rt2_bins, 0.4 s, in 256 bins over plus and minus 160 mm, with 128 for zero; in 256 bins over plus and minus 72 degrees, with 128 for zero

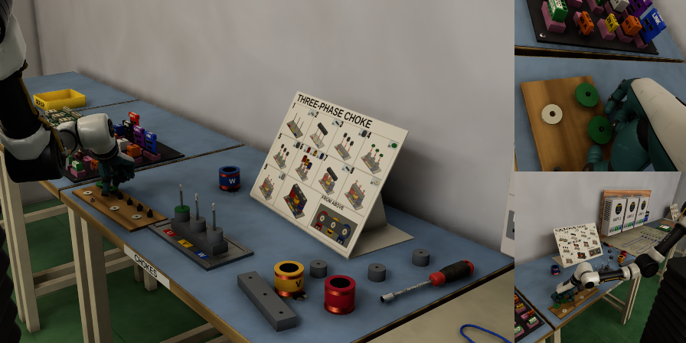R 581 -290 9, -1 0 -100, 97 -25 -1, 27, tips 16 18 106, 16 76 107, 6 44 74, -10 40 66, -22 39 59. Base. Camera -1042 -489 663, 93 -10 -35, -11 -99 -1

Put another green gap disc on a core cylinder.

0 128 128 128 128 128 128 202 128 132 128 128 123 128 128 128 128 128 128 128 128 128 128 128 128 128
